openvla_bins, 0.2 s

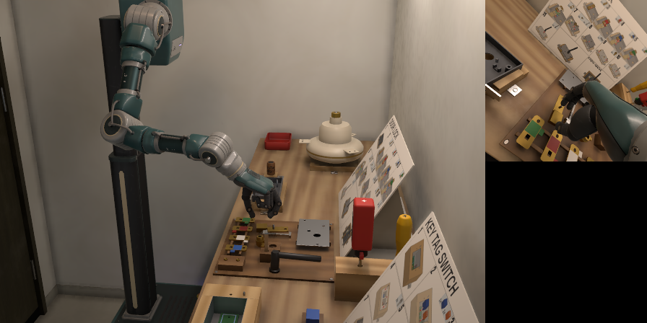R 50 140 1474, 8 94 34, 100 -7 -3, 32, tips 15 23 124, 23 70 125, 6 70 125, -10 40 66, -22 39 60. Base. Camera 693, -2 -94 -35

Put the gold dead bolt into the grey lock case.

130 142 134 128 129 131 86 128 128 128 128 128 128 128 128 128 128 128 128 128 128 128 128 128 128
